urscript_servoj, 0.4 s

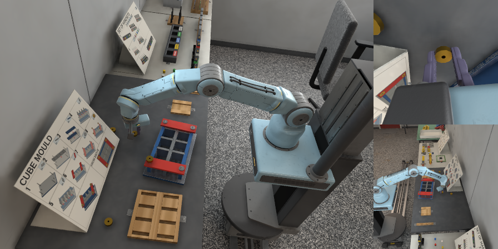R joints -10 66 -9 56 -10 69 47, 739 76 33, 1 0 -100, -90 -43 -1, 25. Torso joints 515. Base. Camera 511 857 928, -1 -70 -71, -99 -8 10
servoj([-0.1754, 1.1466, -0.1514, 0.9747, -0.1697, 1.1993, 0.8268])
rq_move(167)
set_torso([0.515])
set_base([0.000, 0.000, 0.0000])

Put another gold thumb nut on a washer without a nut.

servoj([-0.0938, 1.0336, 0.0091, 1.1211, -0.3297, 1.1540, 0.3199])
rq_move(254)
